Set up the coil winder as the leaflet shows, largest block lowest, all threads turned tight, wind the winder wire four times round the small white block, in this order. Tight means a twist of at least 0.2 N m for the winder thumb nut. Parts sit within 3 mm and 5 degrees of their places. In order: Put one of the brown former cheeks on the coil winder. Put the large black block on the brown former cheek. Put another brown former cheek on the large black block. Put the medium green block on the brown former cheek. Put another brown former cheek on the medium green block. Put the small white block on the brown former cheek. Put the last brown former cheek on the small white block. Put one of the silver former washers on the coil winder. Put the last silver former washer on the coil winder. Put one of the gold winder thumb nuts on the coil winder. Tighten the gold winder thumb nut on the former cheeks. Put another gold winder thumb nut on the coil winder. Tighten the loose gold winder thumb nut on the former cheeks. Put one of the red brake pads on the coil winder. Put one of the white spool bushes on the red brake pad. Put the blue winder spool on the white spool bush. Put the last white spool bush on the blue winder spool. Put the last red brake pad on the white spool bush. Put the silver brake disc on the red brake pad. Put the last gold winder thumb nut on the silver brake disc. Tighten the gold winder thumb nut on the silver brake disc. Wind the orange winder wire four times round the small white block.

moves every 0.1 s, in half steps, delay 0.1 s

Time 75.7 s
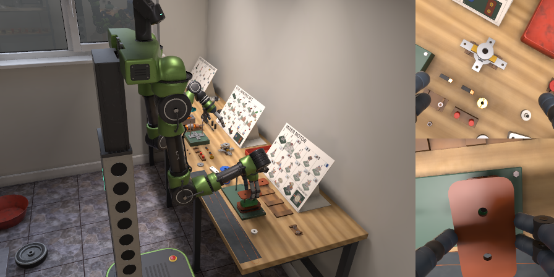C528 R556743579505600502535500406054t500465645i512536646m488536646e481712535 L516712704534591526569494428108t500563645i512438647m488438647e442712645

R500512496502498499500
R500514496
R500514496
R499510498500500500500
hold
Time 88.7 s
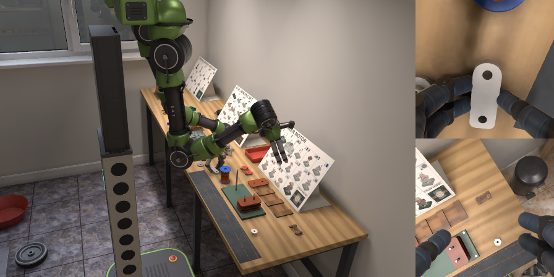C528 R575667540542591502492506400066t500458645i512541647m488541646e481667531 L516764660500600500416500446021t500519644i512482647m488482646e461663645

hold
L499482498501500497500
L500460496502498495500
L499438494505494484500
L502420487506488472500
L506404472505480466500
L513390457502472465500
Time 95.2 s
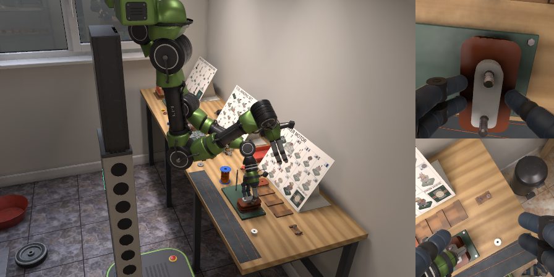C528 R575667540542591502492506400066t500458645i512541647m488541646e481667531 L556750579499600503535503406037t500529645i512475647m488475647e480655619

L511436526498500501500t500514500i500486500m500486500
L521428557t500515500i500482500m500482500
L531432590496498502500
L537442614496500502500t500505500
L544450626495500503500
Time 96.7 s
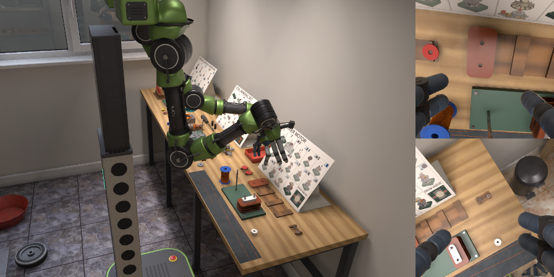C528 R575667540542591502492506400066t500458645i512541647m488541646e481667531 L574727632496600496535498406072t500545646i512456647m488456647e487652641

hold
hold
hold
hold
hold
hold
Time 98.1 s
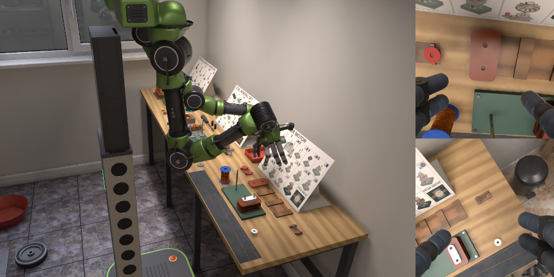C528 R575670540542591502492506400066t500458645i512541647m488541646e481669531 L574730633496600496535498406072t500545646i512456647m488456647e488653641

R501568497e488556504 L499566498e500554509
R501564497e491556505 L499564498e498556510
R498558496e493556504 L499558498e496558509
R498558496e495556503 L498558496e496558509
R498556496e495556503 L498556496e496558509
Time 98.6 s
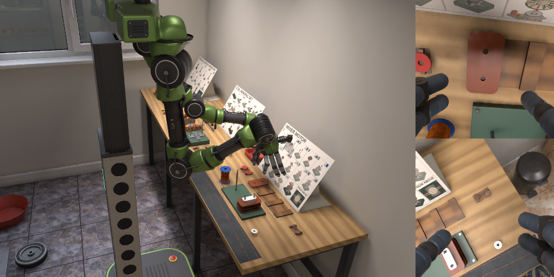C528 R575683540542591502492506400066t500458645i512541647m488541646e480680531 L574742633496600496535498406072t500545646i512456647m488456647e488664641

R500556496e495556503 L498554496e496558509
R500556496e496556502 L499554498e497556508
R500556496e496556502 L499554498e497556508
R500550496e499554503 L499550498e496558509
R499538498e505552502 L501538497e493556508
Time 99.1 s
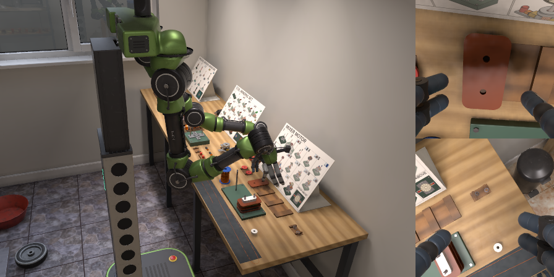C528 R575694540542591502492506400066t500458645i512541647m488541646e480691531 L574753633496600496535498406072t500545646i512456647m488456647e488675641

R499522498
hold
hold
hold
L496520497
R500504496 L496536497
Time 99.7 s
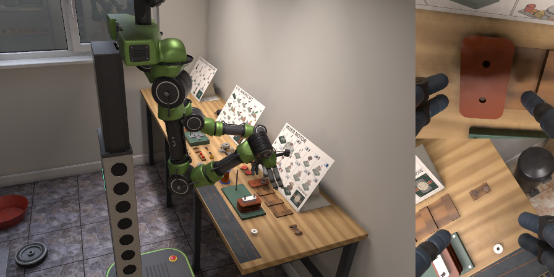C528 R575697540542591502492506400066t500458645i512541647m488541646e481697531 L575757632496600496535498406072t500545646i512456647m488456647e488682641

R500504496 L496546497
L498544496
L498532496
hold
hold
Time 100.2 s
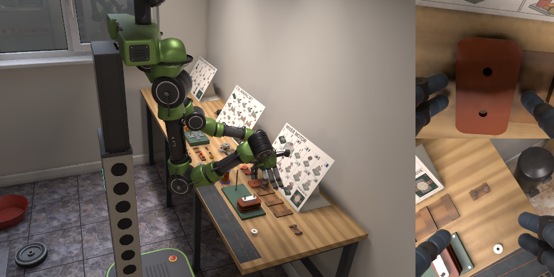C528 R576697540542591502492506400066t500458645i512541647m488541646e481697531 L574764632495600496535498406072t500545646i512456647m488456647e490680641

Lt500496500i500504500m500504500
Li500505500m500505500
L499504498t500496500m500505500
Lt500495500i500505501m500505500
Lt500495500i500505501m500505500
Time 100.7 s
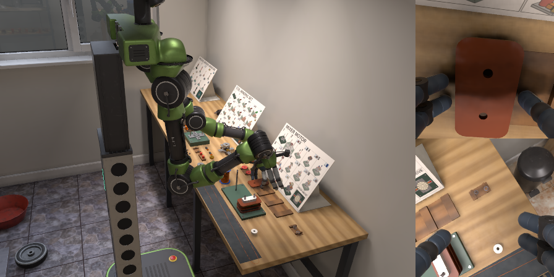C528 R575697540542591502492506400066t500458645i512541647m488541646e481697531 L574764632496600497535499406066t500542646i512457646m488460647e490680641

Lt500495500i500505501m500505500
Lt500495500i500501500m500505500
Lt500499500m500501500
Lt500497499i500503500m500503500
Lt500494498i500507500m500505499
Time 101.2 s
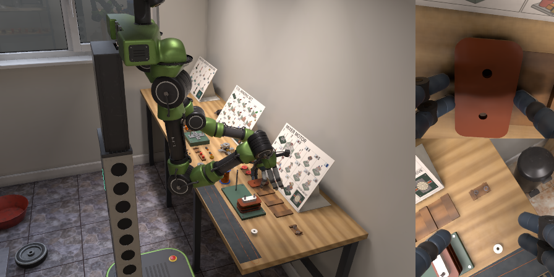C528 R575697540542591502492506400066t500458645i512541647m488541646e481697531 L574764632496600497535499406059t500537646i512457646m488464647e490680641

Lt500491498i500509500m500508499
hold
Lt500492499i500508500m500510499
Lt500492499i500505500m500512498
hold
hold
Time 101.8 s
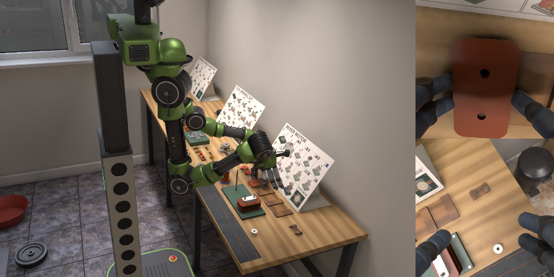C528 R575697540542591502492506400066t500458645i512541647m488541646e481697531 L574764633496600497535499406054t500534645i512462646m488464647e490680641

L497484495
L495464487
L488444461
L475434432500502500500
L468434404503502501500
L462436389
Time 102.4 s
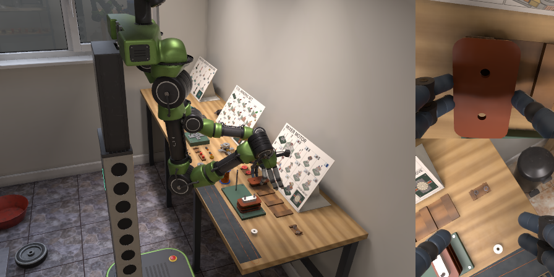C528 R576697540542591502492506400066t500458645i512541647m488541646e481697531 L573757628496600496535498406054t500534645i512463646m488464647e485683639

L460440381
L459444379501502502500
L458448377501502502500
L458454377
L456458374
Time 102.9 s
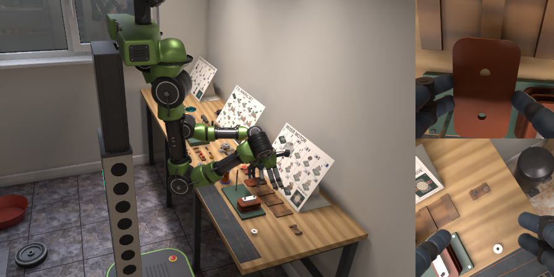C528 R575697540542591502492506400066t500458645i512541647m488541646e481697531 L565745605495600498534500406054t500534645i512463646m488464647e477688631

L457468376501502502500
L461486387
L469504406503502501500
L481522438
L491532466
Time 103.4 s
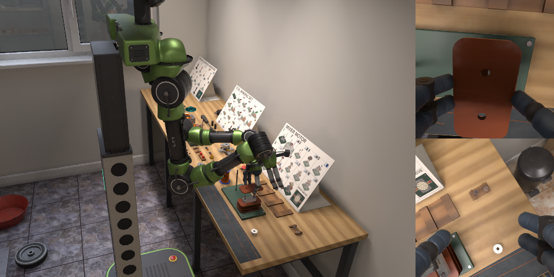C528 R575697540542591502492506400066t500458645i512541647m488541646e481697531 L557739582495600499533501406054t500534645i512463646m488464647e473689624

L495528487
hold
hold
hold
hold
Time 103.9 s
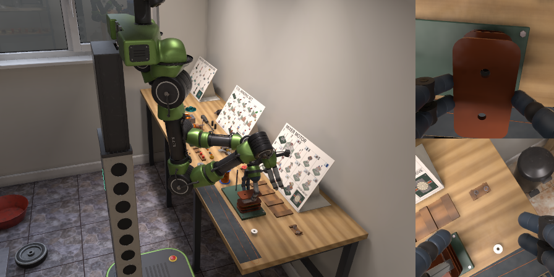C528 R575697540542591502492506400066t500458645i512541647m488541646e481697531 L555743578494600500533502406054t500534645i512463646m488464647e473689623

L501504497
L501508497
L501512497501500497500
L501514497503500496500
L499512498
hold
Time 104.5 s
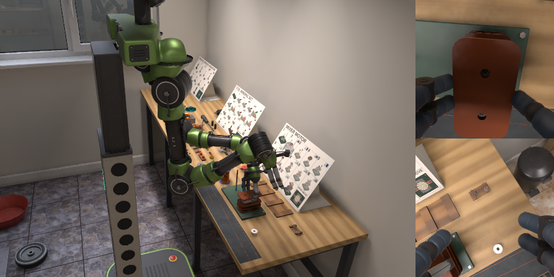C528 R575697540542591502492506400066t500458645i512541647m488541646e481697531 L556744578496600500533502406054t500534645i512463646m488464647e472689623

hold
hold
L498512496
L498520496t500494500i500502500m500509499
L498524496t500498500i500501500m500503500
L500522496t500501500i500499500m500499500
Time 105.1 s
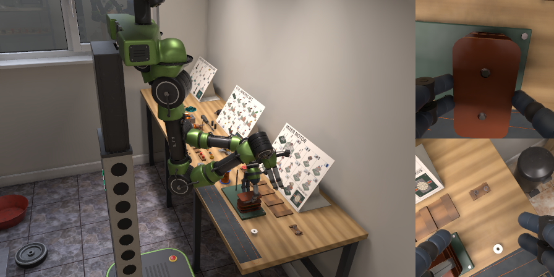C528 R575697540542591502492506400066t500458645i512541647m488541646e481697531 L555746578496600501533502406054t500535645i512463646m488464647e472689623

Lt500502500i500498500m500498500
Lt500503500i500496500m500497500
Lt500504500i500495500m500496500
Lt500505500i500497500m500496500
Li500499500
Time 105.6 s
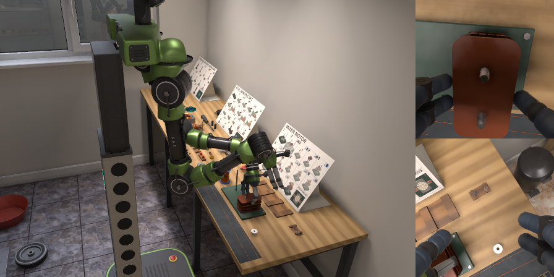C528 R575697540542591502492506400066t500458645i512541647m488541646e481697531 L555749578496600501533502406061t500538645i512459646m488461647e472689622

Lt500503500m500499500
hold
L499502498
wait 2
Rt500498501i500502501m500502501
Rt500490502i500510502m500510502
Rt500483503i500517502m500519502
Rt500476501i500527500m500528500
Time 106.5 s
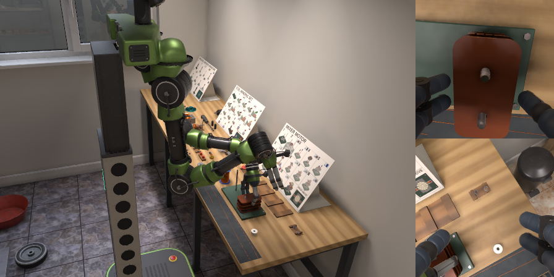C528 R575697540542591502492506400072t500455646i512544648m488543647e481697531 L555749578496600501533502406067t500542645i512458646m488459647e472689622

Rt500477499i500520499m500521499
Rt500484498i500516498m500515498
Rt500492498i500508498
Rm500504499
hold
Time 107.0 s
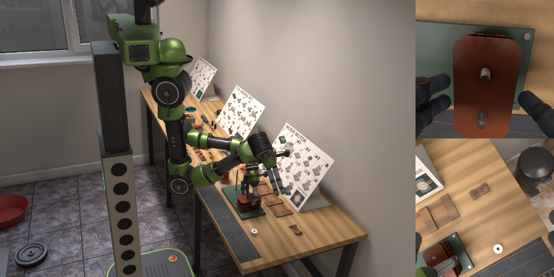C528 R575697540542591502492506400126t500426646i512572647m488572647e481697531 L555749578496600501533502406067t500542645i512458646m488459647e472689622

R501502497500504500500t500508500i500492500m500492500 L501490497
R505504497500510504500t500512500i500488500m500489500 L501468497
R512514498500520509500t500511500i500489500m500489500 L496446514500496496500
R524532499502528512500t500510499i500490499m500490499 L484430542502492490500
R535556498504536516500t500510499i500489499m500490499 L474426575502488487500
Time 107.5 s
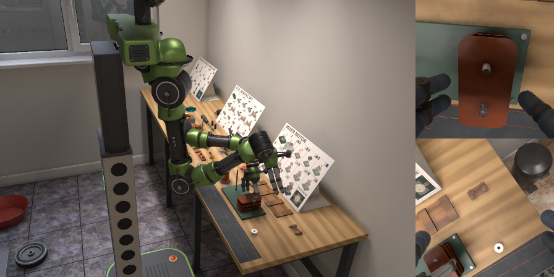C528 R577698540539592499486506401108t500437646i512562647m488562647e482697531 L555743579497600501534501406067t500542645i512458646m488459647e472689623

R545576499505540518500t500511500i500489500m500489500 L464430600504486486500
R551590498505542518500t500512500i500488500m500488500 L460436614504486486500
R556602500507544517500t500512497i500487496m500488497 L458444622505486488500
R558610499508544516500t500512493i500488492m500488493 L457448624505488488500
R558616499510544515500t500513487i500487485m500487487 L458450626506488490500
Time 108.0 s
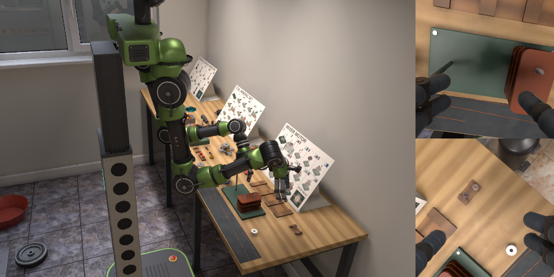C528 R586714540526596494458505409072t500454644i512543645m488544645e485697531 L549729600507600502542499409067t500542645i512458646m488459647e458695631

R559620496510544515500t500512487i500488488m500488487 L458452626506488490500
R559622496510544515500t500511491i500489492m500489491 L456452627506488490500
R557626497512544514500t500511495i500490497m500490495 L456454627506488490500
R555628498514544513500t500510498i500490499m500491498 L456456627506488490500
R550624496515542512500t500512499i500487499m500487499 L456456627506490490500
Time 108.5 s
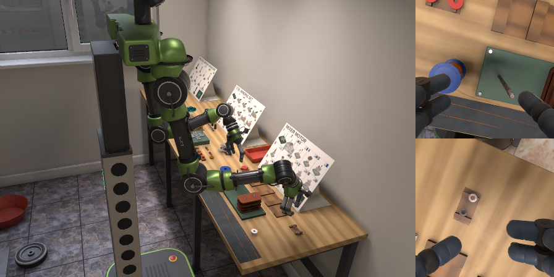C528 R598738540513599495432505427037t500472630i512526631m488526631e493695532 L540719626514599506550498413067t500542645i512458646m488459647e446697636

R543618496515540510500t500502500i500499500m500499500 L456458627506490490500
R534600496513534507500t500503498i500498499m500498499 L457458629506490490500
R523580497510528506500t500505500i500496500m500495500 L457460629506488490500
R512554498506520503500t500505500i500495500m500495500 L455460630508488489500
R505530497t500504501 L455462630508488489500
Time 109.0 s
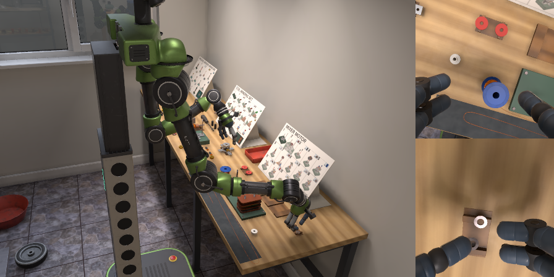C528 R605759540505600502416505447019t500481629i512518630m488518630e502693531 L532710653521597510556496417067t500542645i512458646m488459647e439697638

Rt500501500i500499500 L455462630509488491500
Rt500503498i500498499m500498499 L455462630509488491500
Rt500501500i500499500m500499500 L458464631509488491500
Rt500503499i500498499m500498499 L458464631508486489500
Rt500504498i500497499m500497499 L459468628508486489500
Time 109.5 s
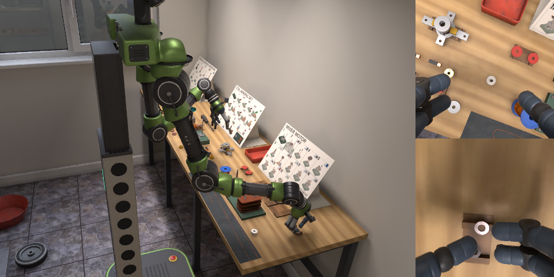C528 R605761540505600502414505450013t500485629i512514630m488515630e504692531 L524702680528595516562495422067t500542645i512458646m488459647e439697639

Rt500500501i500500501m500499501 L458472622508486489500
Ri500500501 L462480604508486489500
Ri500501501 L471488578509488491500
L481496550508490494500
hold
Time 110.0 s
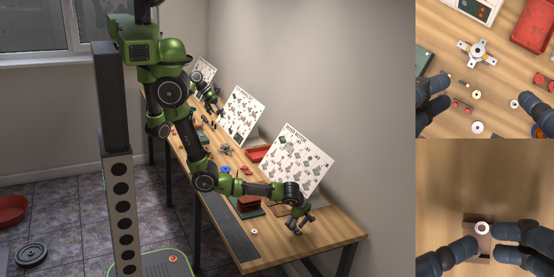C528 R605761540505600502414505449011t500485630i512514631m488514631e504692531 L517698702533591523568494427067t500542645i512458646m488459647e442697644

hold
hold
hold
hold
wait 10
R501516497
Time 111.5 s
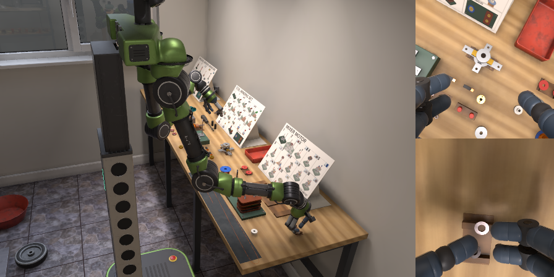C528 R605761540505600502414505449012t500485630i512514631m488514631e504692531 L516698704533591525570494428067t500542645i512458646m488459647e442697645

R501530497502500499500
R501536497
R501534497
hold
R499514498
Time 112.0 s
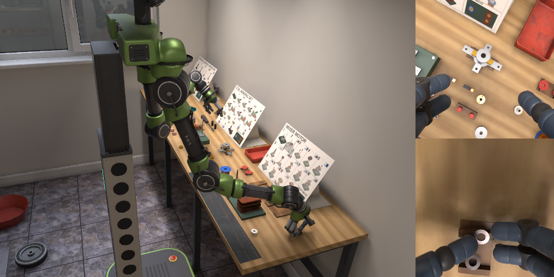C528 R606766540505600503414506450012t500485630i512514631m488514631e505692531 L516698704533591525570494428067t500542645i512458646m488459647e442697645

hold
Rt500504500i500496500m500495500
Rt500505500i500495500
Rt500505500i500495500m500495500
Rt500505500i500495500m500494500
